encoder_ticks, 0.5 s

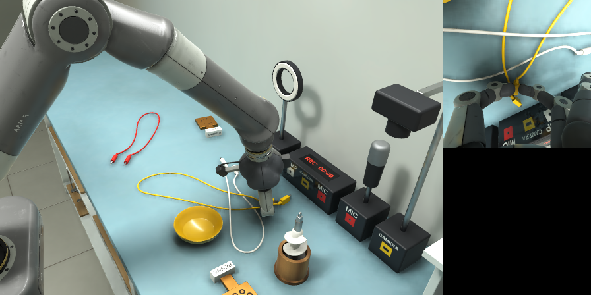R joints 0 34 7 101 -5 38 -79, 675 84 13, 22 13 -97, 31 93 19, 5, tips 0 -16 158, 30 123 159, 0 13 160, -30 122 159. Torso joints 621. Base. Camera 317 -575 689, 28 77 -57, 94 -34 0
2049,2432,2122,3194,1992,2476,1148,5,0,-16,158,30,123,159,0,13,160,-30,122,159,621,0,0,2048

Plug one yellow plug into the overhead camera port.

2062,2430,2159,3195,1970,2473,1069,0,0,-10,155,30,108,170,0,3,155,-30,107,170,621,0,0,2048
